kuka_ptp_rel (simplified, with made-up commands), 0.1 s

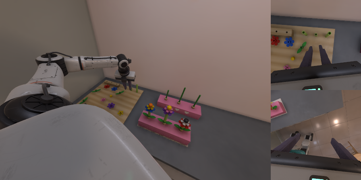R joints -29 130 54 112 128 -92 51, 366 -246 339, 0 0 -100, 0 -100 0, 128. L joints 56 85 -65 98 73 -72 54, 444 554 89, 23 18 -96, 64 -77 1, 27. Torso joints 391. Base. Head 51 40. Camera 124 66 550, 48 60 -64, 78 -63 0

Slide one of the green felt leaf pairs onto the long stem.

R: PTP_REL {A1 -0.05, A2 0.03, A3 -0.01, A4 -0.05, A5 -0.01, A6 0.01, A7 -0.04}
L: PTP_REL {A1 -0.80, A2 0.77, A3 -0.33, A4 -2.27, A5 1.22, A6 0.96, A7 -1.10}
